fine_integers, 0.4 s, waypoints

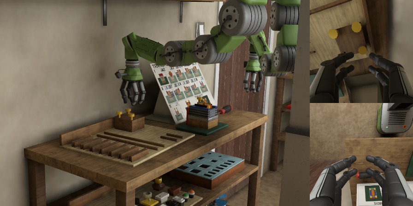R 333 -504 135, 0 0 -100, 0 100 0, 22, tips 18 -19 147, 18 19 147, -18 19 147, -18 -19 146. L 658 28 117, -2 0 -100, 98 -22 -2, 36, tips 19 26 146, 18 -26 147, -18 -26 146, -18 26 146. Base. Camera -513 1476 536, 57 -79 -22, -81 -59 2
33265,-50417,13474,-39,-31403,22,2228,1831,-1910,14668,1842,1919,14651,-1842,1896,14691,-1842,-1876,14645,65773,2835,11725,-24408,-19558,196,3562,1859,2570,14607,1842,-2592,14683,-1842,-2578,14635,-1842,2570,14638,0,0,0

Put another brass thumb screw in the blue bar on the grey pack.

33232,-50425,13480,-38,-31402,14,2257,1831,-1988,14626,1842,1954,14658,-1842,1914,14660,-1842,-1892,14705,66219,3209,11189,-24959,-19031,17,3568,1860,2576,14606,1842,-2586,14689,-1842,-2589,14631,-1842,2636,14630,2,-16,-1
